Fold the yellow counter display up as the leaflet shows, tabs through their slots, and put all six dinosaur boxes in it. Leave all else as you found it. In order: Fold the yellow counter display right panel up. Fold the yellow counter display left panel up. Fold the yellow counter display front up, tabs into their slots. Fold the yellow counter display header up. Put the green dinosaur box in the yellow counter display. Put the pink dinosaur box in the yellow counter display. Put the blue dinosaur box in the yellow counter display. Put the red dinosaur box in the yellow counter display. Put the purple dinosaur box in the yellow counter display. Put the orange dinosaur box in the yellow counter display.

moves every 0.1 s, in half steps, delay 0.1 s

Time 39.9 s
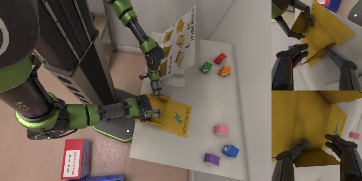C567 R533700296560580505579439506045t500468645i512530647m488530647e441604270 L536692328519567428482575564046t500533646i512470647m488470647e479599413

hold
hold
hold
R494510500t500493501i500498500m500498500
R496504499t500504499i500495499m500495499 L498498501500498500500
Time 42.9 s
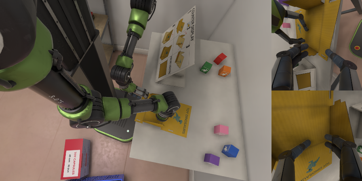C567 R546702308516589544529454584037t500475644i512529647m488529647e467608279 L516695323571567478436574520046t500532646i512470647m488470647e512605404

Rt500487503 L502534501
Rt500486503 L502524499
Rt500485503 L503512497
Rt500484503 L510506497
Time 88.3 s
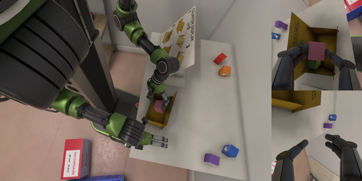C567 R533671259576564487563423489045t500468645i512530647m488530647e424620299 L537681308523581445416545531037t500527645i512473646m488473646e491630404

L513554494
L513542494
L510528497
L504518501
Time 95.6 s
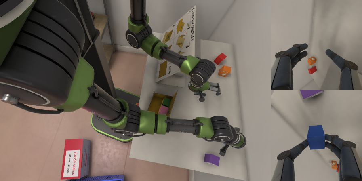C567 R615677269540591514420527554037t500473644i512527646m488527646e496629277 L604671321577564494436577505048t500533645i512468647m488468646e508633381

R376424581493492469500
R370426575492492473500
R366428568492492480500
R362430562492492486500
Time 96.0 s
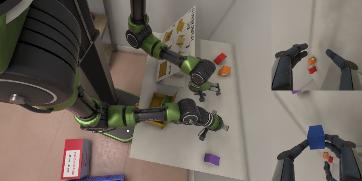C567 R594664283555583511424544549037t500473644i512527646m488527646e467633279 L604671321577564494436577505048t500533645i512468647m488468646e508633381

R360434555492492494500
R355440546492492500500
R350450537492492507500
R342460531491492511500
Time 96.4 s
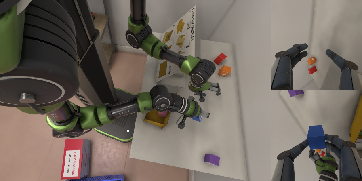C567 R570653292558581509424549543037t500473644i512527646m488527646e444630274 L604671321577564494436577505048t500533645i512468647m488468646e508633380

R341484521492492515500
R342516510493492519500
R365560501493492519500
R401608497494492514500
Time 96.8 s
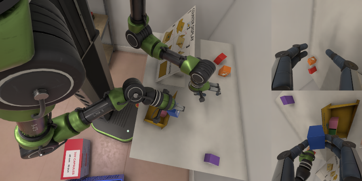C567 R543651295550586508418544537037t500473644i512527646m488527646e427621259 L604671321577564494437577505048t500533645i512468647m488468646e508633380

R440626495
R470614499497496505500
R488576502
R497540503498498501500
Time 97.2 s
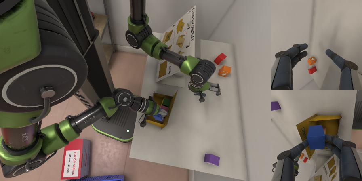C567 R533671294545589507415541534037t500473644i512527646m488527646e422615248 L604671321577564494437577505048t500533645i512468647m488468646e508633380

hold
hold
hold
R498498501
hold
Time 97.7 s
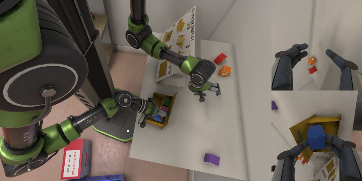C567 R533674294545589507415541533037t500473644i512527646m488527646e423615248 L604671321577564494437577505048t500533645i512468647m488468646e508633380

hold
R498512501502498501500
R499528502505498503500
R501546502
R504556501
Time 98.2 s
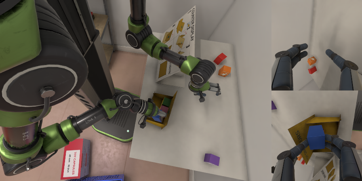C567 R533676294545589508414540533037t500473644i512527646m488527646e422615249 L604671321577564494436577505048t500533645i512468647m488468646e508633380

R508562498
R513560496
R513552496
R511542497
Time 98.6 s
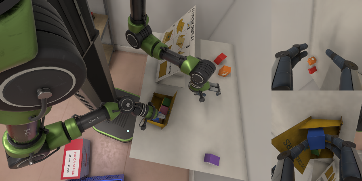C567 R534686294544589509414539533037t500473644i512527646m488527646e423617253 L604671321577564494436577505048t500533645i512468647m488468646e508633380

R508528498
R504518499
R500510500
hold
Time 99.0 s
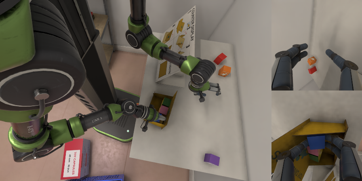C567 R536692293544589509414539533037t500473644i512527646m488527646e424619257 L604671321577564494436577505048t500533645i512468647m488468646e508633380

hold
hold
hold
Rt500507499i500494499m500493499 L505490511484484511500
Rt500502500i500498500m500498500 L516480524469466522500
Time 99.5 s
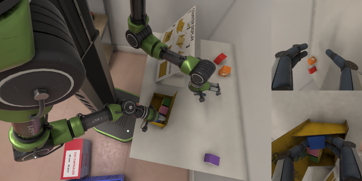C567 R536693293544589509414539533037t500473644i512527646m488527646e424619257 L604671321577564494437577505048t500533645i512468647m488468646e508633380

Rt500499500i500501500m500501500 L538474555455448532500
Rt500498500i500502500m500502500 L558474587449436538500
Rt500497500i500504500m500504500 L574476613448426541500
R501498502 L582478626448420541500
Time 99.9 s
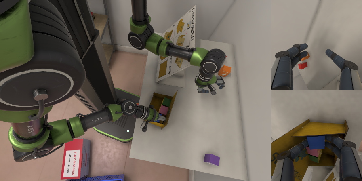C567 R536693293544589509414539533040t500471645i512528646m488528647e424619257 L609668329567574497428563471048t500533645i512468647m488468646e512633379

R499490502 L584482631451414540500
R495480504t500498500i500502500m500502500 L584484633457412538500
R493462504 L584488633463408538500
R490448501502504499500 L584490633467406537500
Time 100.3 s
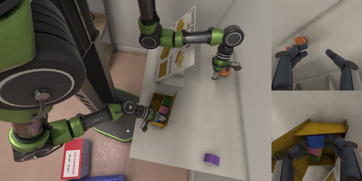C567 R536692293544589509414539533045t500468645i512531646m488531647e424619257 L623665351547588501444531423048t500533645i512468647m488468646e525631379

R483446484518530499500t500499501i500501500m500501500 L585496631474402537500
R476452463534560496500 L584504631479402535500
R472460435549582496500 L584516631488400535500
R472466414557592495500 L580530628493400533500
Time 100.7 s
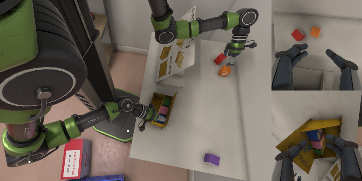C567 R533682290547588511424534555048t500467646i512532646m488532647e419615253 L639665377520598505499506400048t500533645i512468647m488468646e546624387

R478470406561594496500 L571562612499404530500
R487472410562592498500 L559590591503414524500
R501474414565590499500 L534596557505434517500
R515474418566588499500 L514580525505456511500
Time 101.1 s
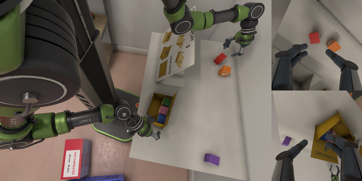C567 R530677274555582514467506594048t500467646i512532646m488532647e410613275 L651676395497600508551509414048t500533645i512468647m488468646e560615392

R529474422568586498500 L501548504506478505500
R539476428571584500500 L499522496
R549478435574582503500
R561480440576580502500 L497500497502500499500
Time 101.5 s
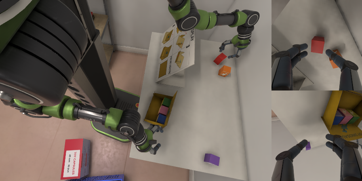C567 R536673261564575516517466592048t500467646i512532646m488532647e423620295 L652685397492599509562512423048t500533645i512468647m488468646e561614392

R576480448578578504500
R585484456579574505500
R576494469577568506500
R556506479571560506500
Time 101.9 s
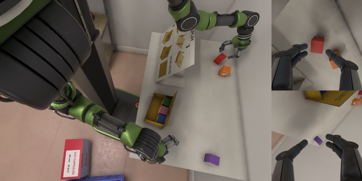C567 R549670253571568518553432550048t500467646i512532646m488532647e446630292 L652685397492599510562513423048t500533645i512468647m488468646e561614392

R530508489549540504500
hold
hold
R498500501
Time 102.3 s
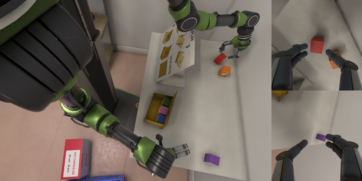C567 R555671251574565520562424518048t500467646i512532646m488532647e452631289 L652685397492599510562513423048t500533645i512468647m488468646e561614392

hold
hold
L494512502t500505500i500496500m500496500
L489526503
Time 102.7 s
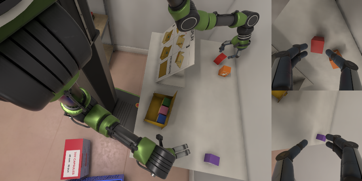C567 R555671251574564520562424517048t500467646i512532646m488532647e453631289 L652685397492599510562513423048t500533645i512468647m488468646e561614392

L487536504500502500500i500496500
L492538502
L496532499
L498524499
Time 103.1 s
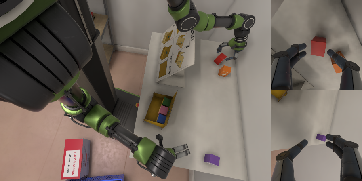C567 R555671251574564520562424517048t500467646i512532646m488532647e453631289 L651690398492599510562513422056t500538645i512464646m488464646e561614392

L498514499
hold
hold
hold
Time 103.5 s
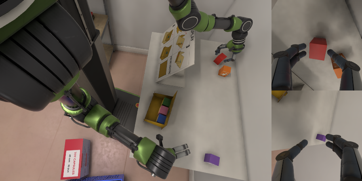C567 R555671251574565520562424517048t500467646i512532646m488532647e453631289 L651694398492599510561513422057t500538645i512464646m488464646e562614392

hold
hold
L498496499
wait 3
Lt500496500i500504500m500504500
Lt500488500i500511500m500511500
Lt500497500i500503500m500503500
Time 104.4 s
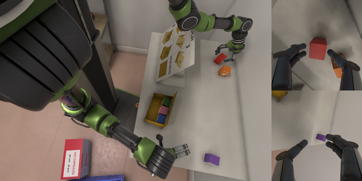C567 R555671251574564520562424517048t500467646i512532646m488532647e453631289 L650694398492599510561513422056t500537645i512464646m488464646e562614392

Lt500498500i500502500m500502500
Lt500498500i500501500m500501500
Lt500494499i500505499m500505499
Lt500497500i500503500m500503500
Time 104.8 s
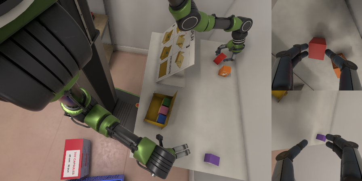C567 R555671251574564520562424517048t500467646i512532646m488532647e453631289 L650694398492599510561513422042t500529645i512471646m488471646e562614392

Li500501500m500501500
Lt500496500i500503500m500503500
Lt500491498i500506499m500506499
Lt500490497i500508498m500508498
L498492499
L496480499t500490498i500509498m500509498
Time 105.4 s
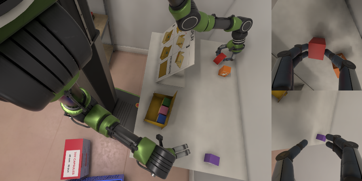C567 R555671251574564520562424517048t500467646i512532646m488532647e453631289 L650694398492599510561513422038t500527645i512472646m488472646e562614392

L496456499499506498500t500490498
L495428497498514494500
L491390490497526490500
L482362476496540487500
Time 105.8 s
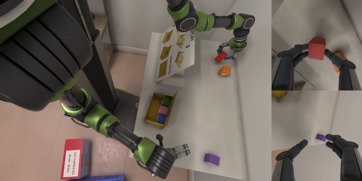C567 R555671251574565520562424517048t500467646i512532646m488532647e453631289 L650688397493599510559512420037t500527645i512473646m488473646e559616392

L465358448497560482500
L448374418499578477500
L432412391504592472500
L421450378509600468500
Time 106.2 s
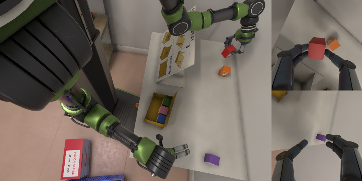C567 R555671251574565520562424517048t500467646i512532646m488532647e453631289 L645663388510599508526505404037t500527645i512473646m488473646e549622388

L416482369515602466500
L416502367521602465500
L415516365527600465500
L415526363533600463500
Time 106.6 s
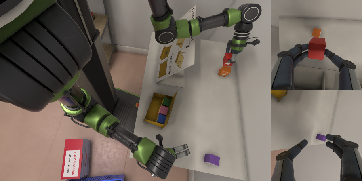C567 R555671251574564520562424517048t500467646i512532646m488532647e453631289 L634659368531595505476513404037t500527645i512473646m488473646e537627383

L415534365538596461500
L414538367542592460500
L414540367548588458500
L415540369554584459500
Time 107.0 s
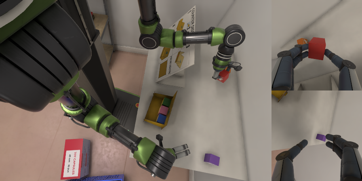C567 R555671251574564520562424517048t500467646i512532646m488532647e453631289 L620664345554584501435543437037t500527645i512473646m488473646e521632379

L422532386558580457500
L429520409561576459500
L429496438560578465500
L426470462563582473500
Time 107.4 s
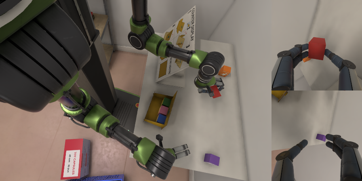C567 R555671250574564520562424517048t500467646i512532646m488532647e453631289 L605670323574567495433575499037t500527645i512473646m488473646e509633380

L411442477562584471500
L395428484560586465500
L387428486563584458500
L388434488566582457500
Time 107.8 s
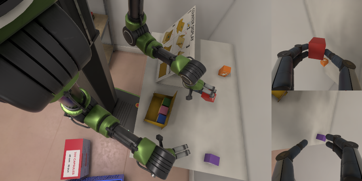C567 R555671251574564520562424517048t500467646i512532646m488532647e453631289 L590660317579557478463574556037t500527645i512473646m488473646e501633390

L392444489571578460500
L397454489575576465500
L403464490581574471500
L407474488585572477500
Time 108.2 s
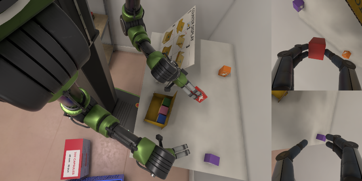C567 R555671251574564520562424517048t500467646i512532646m488532647e453631289 L573652315578551464507550586037t500527645i512473646m488473646e500631399

L412482487585572485500
L417490487586572493500
L422498490586574501500
L426506491586576508500
